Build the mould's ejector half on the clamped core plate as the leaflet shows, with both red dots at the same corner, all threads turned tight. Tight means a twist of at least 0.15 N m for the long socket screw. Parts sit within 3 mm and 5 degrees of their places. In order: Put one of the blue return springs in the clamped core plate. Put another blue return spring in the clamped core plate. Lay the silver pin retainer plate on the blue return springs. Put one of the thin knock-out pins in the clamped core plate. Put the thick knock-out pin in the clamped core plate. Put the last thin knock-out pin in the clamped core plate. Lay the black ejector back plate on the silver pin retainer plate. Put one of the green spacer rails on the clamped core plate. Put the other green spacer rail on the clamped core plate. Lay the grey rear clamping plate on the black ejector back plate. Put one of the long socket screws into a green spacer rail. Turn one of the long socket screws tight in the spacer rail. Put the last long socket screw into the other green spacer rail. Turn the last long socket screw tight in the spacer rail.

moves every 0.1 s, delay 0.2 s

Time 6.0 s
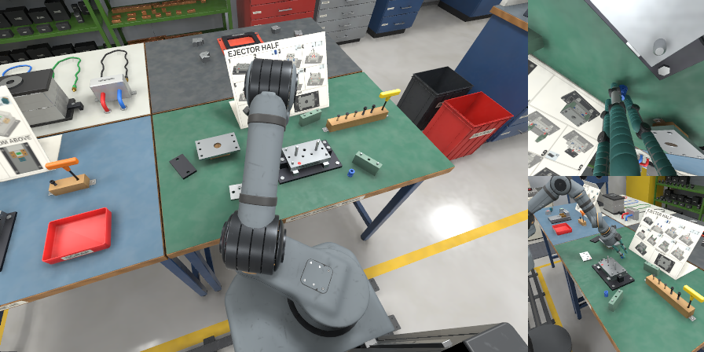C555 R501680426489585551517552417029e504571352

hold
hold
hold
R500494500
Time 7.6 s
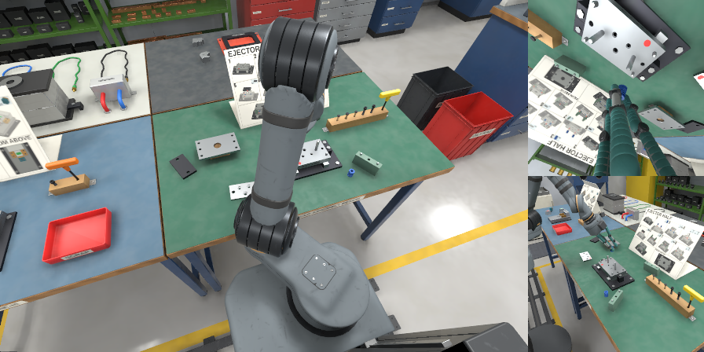C555 R523652403497585553505553416023e511545330

R508503493
R503503497
hold
hold
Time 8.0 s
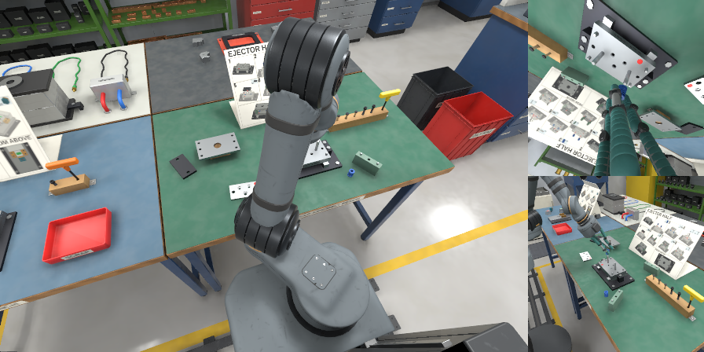C555 R529652397498585553502553415023e513544325

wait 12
R500503500
R500506500
R499508501
R500509500
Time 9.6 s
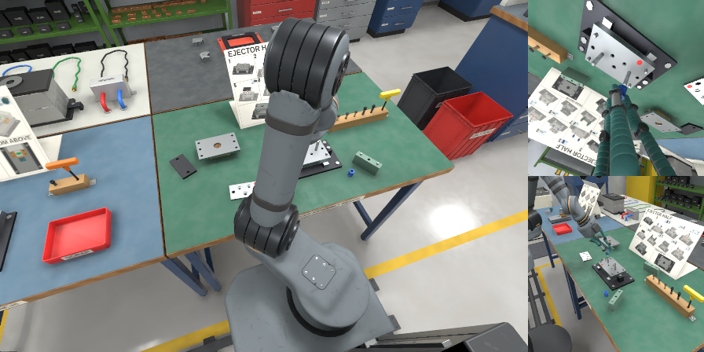C555 R529653397498585553502553415023e513544325

R500514500
R500519500500500500500
R501520500
R500517499
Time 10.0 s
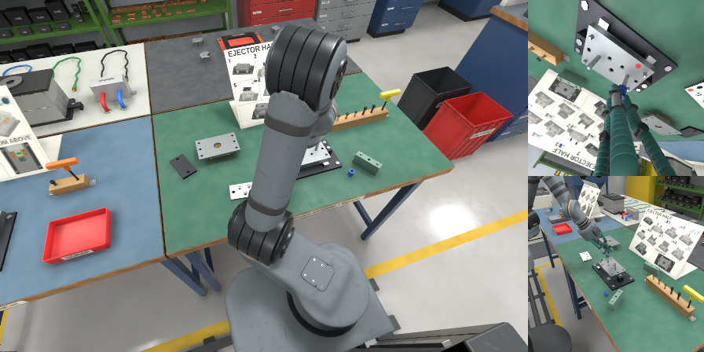C555 R529658397498585553502553415023e514547327

R500514499
R500512500
R500507500
hold
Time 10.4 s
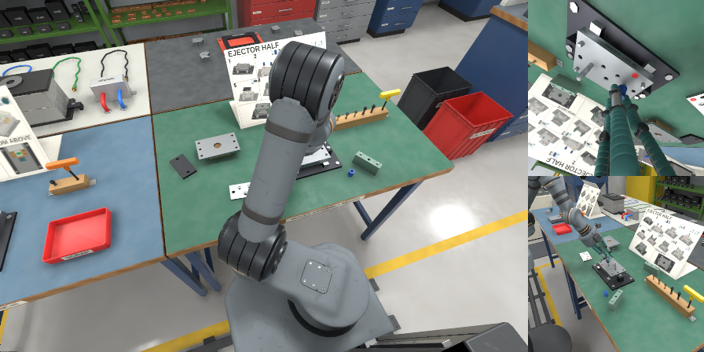C555 R529666397498585553502553415023e515554329

hold
hold
hold
hold
hold
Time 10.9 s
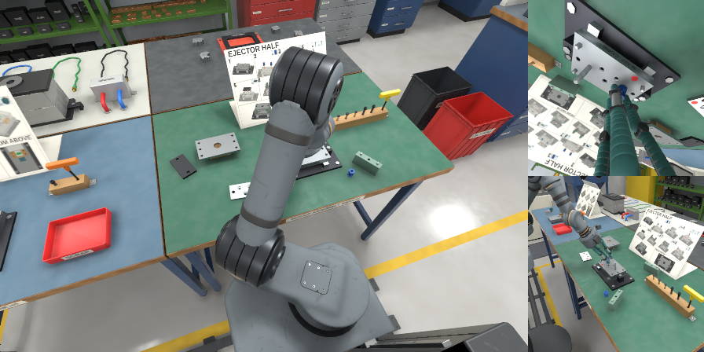C555 R529667397498585553502553415023e515555330

hold
R500502500499500500512
hold
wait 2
R500496500
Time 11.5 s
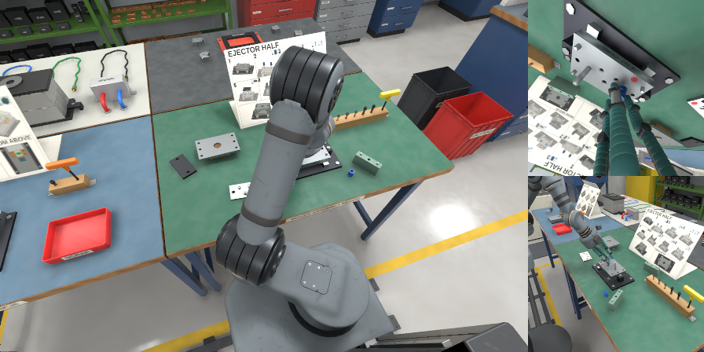C555 R529667397498585552502552415031e515555330

R500490500
R500482500
R501473500
R505472498501501500500
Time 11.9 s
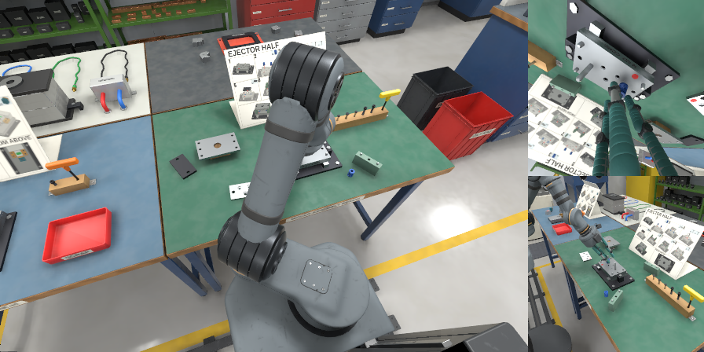C555 R528664397498585552502552415035e515553330

R515478495502503500500
R527487490502505500503
R541497484503507500500
R550507481503507500505
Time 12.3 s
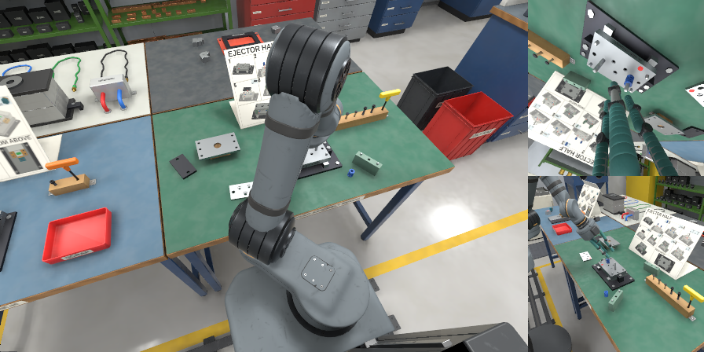C555 R533654396500584554499554416035e514545325

R553514480504507499500
R555519479504508499500
R553521479504508499500e539517500
R550522481503507499500e539519500
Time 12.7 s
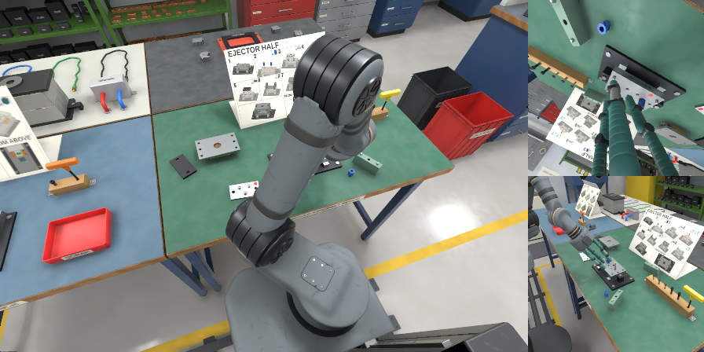C555 R555657387507581559491559420040e523548322

R543523484503506499500
R531518487502504499500
R517510492
R508505497
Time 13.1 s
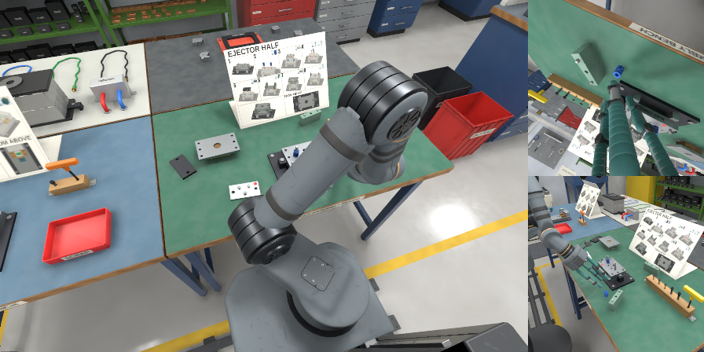C555 R573666380512578562484563424040e540557321

R503502500
hold
hold
R501505504
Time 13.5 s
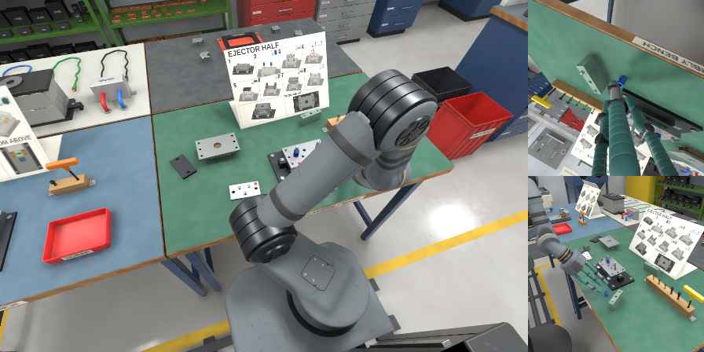C555 R578669378514577562483563425040e544559321

R502511507
R502514509
R502514509
R502514508
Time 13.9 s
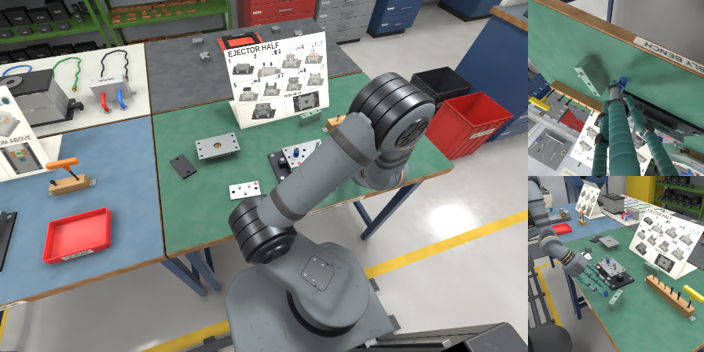C555 R579671380514577562483563424040e546561322

R501512506
R501508504
R501504502500500500474
R501502501
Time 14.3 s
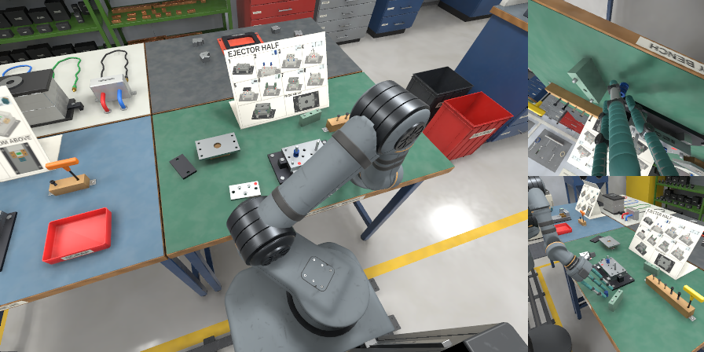C555 R580678383514577562483563424040e548567326

hold
R500501501
hold
hold
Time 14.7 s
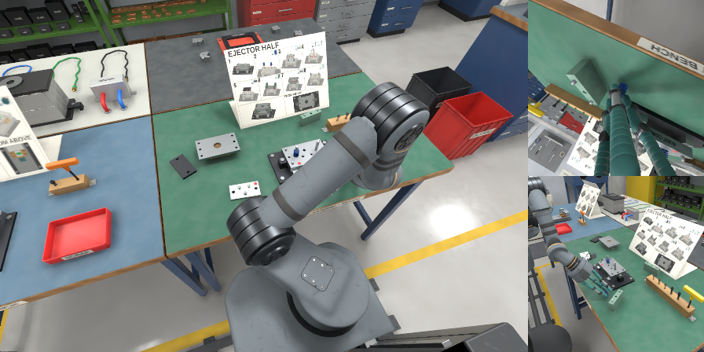C555 R580679384514577562483563424024e549568326

hold
hold
hold
R500494500
R499486501
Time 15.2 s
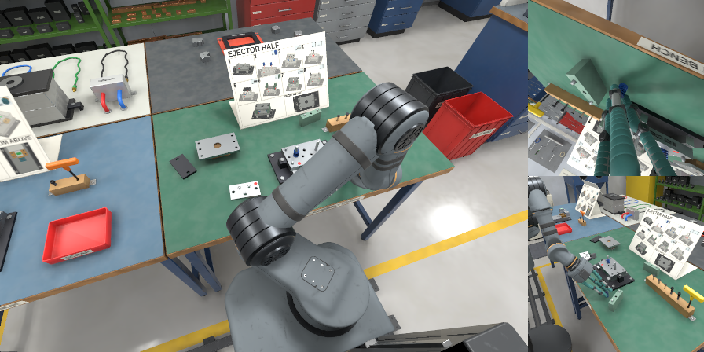C555 R580679384514577562483563424023e549568326

R494474504
R486464508500499500500
R475460515500498500500
R465461521500497500500
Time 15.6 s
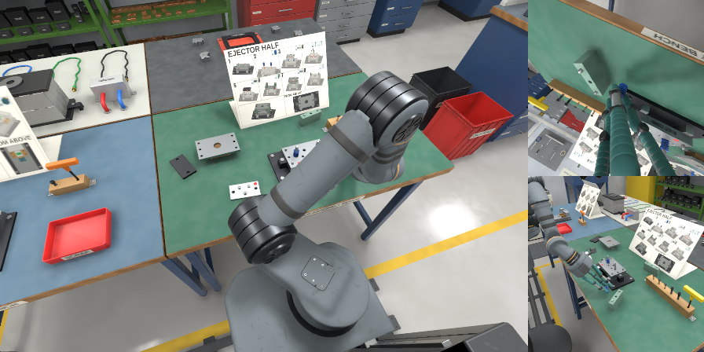C555 R578670385514577562483563424023e545563326

R457466526501496500500
R454472528501496500500
R457482527500497501500
R464490523500497501500
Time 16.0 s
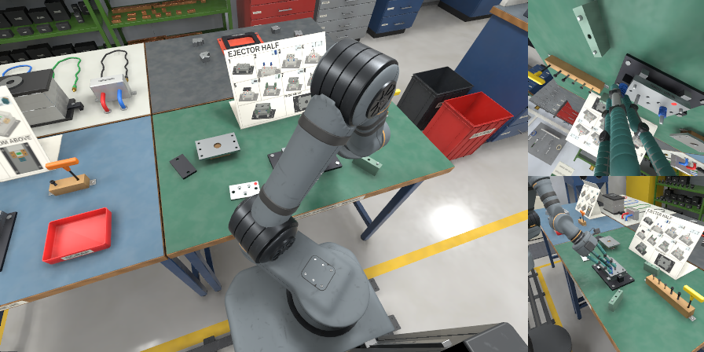C555 R562655395511577562487563424023e530551325

R477496515
R489499506501499500500
R496500502
hold
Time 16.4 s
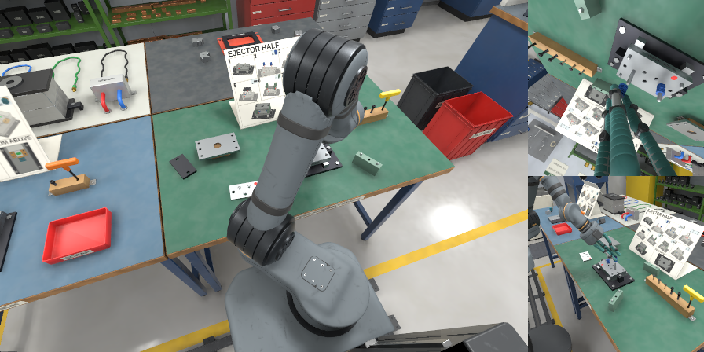C555 R549651403509578562489563423023e520548326

hold
R500501500
hold
hold
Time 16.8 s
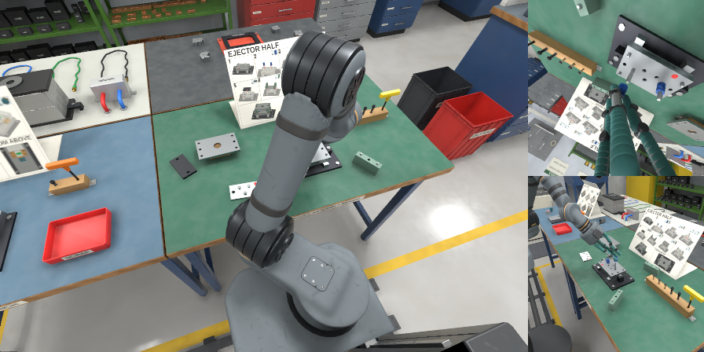C555 R548651403509577563489563423023e519548326

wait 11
R499502498
R498505497
R498507498
R499509500
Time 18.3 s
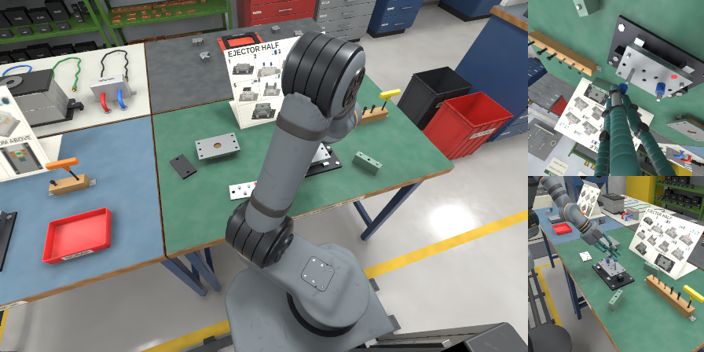C555 R548652403509577563489563423023e519549326

R500515500
R500519500499500500500
R500519500
R500518499
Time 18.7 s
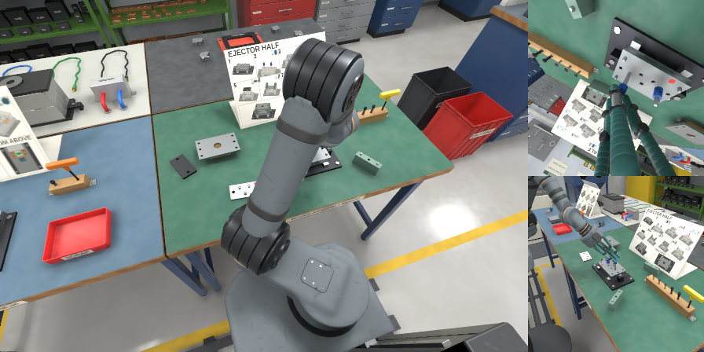C555 R547656402509577563489563423023e520552327

R500515500
R500512500
R500507499
hold
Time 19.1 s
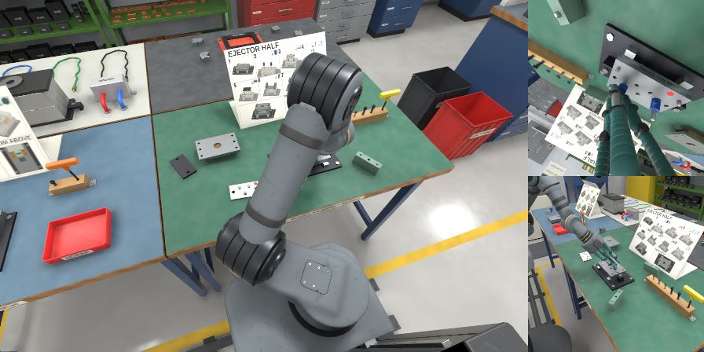C555 R548664403509578562489563423023e522558329

hold
hold
hold
hold
hold
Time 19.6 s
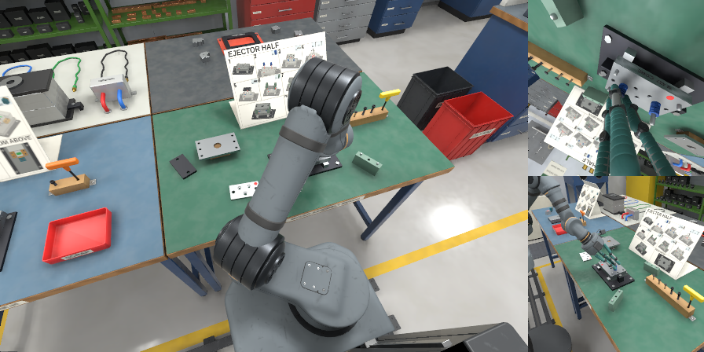C555 R548666402509577563489563423023e522559330

hold
R500501500500500500512
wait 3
R500498500
R500493500499500500500
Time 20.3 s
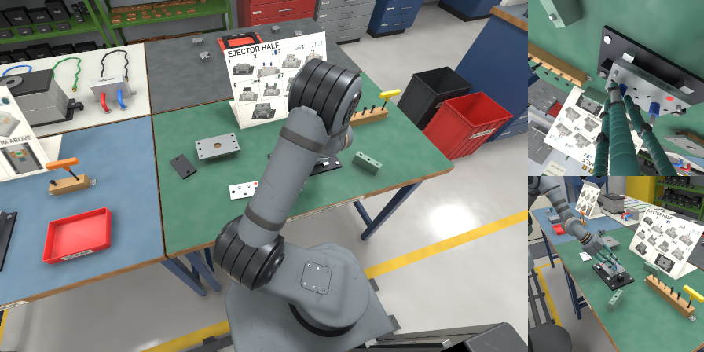C555 R548666402509578563489563423035e523559329

R499487501498500501500
R499484501495499504500
R498485501492498507500
R500486501491497509500
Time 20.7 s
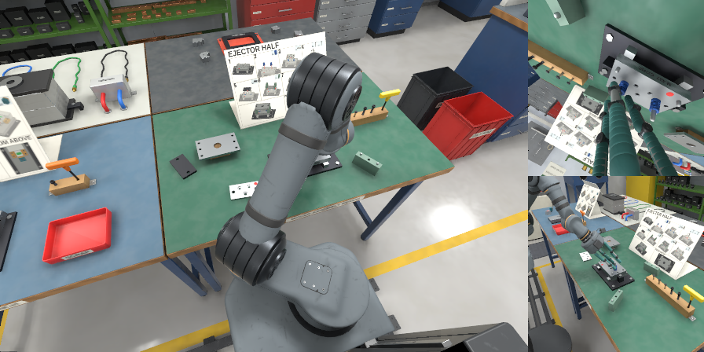C555 R547663402508578562489562422035e522556330

R501486499491497508500e518482508
R500486497493498507500
R494488494494498504509
R483493489493496503500
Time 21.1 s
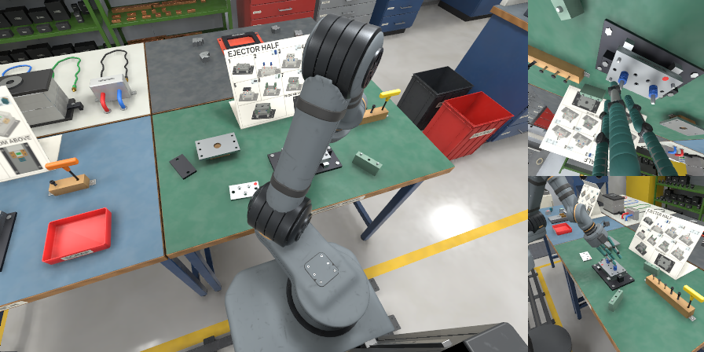C555 R547657402499585553486552416035e527546334

R473498484492494502520
R466503480492493501500
R461508478492493500518
R460511477492494499500
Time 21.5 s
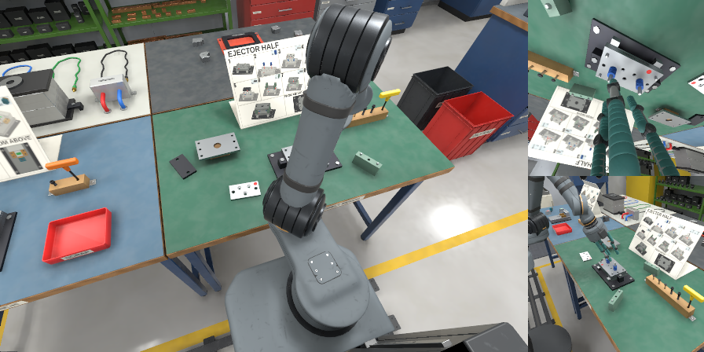C555 R542653399493590543488542410046e526543331

R459513476492494499520
R457515474491494498500
R456517473490493497516
R454519473490493496500
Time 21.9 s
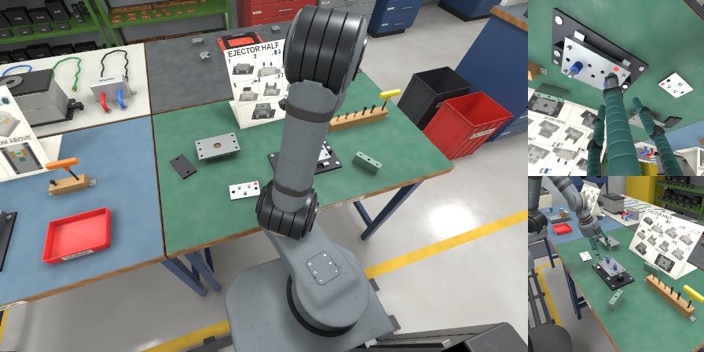C555 R523657387490595529498529404075e518542329

R452521471490494496516
R451523470490494495500
R452524471490494495500
R459523476492495496500
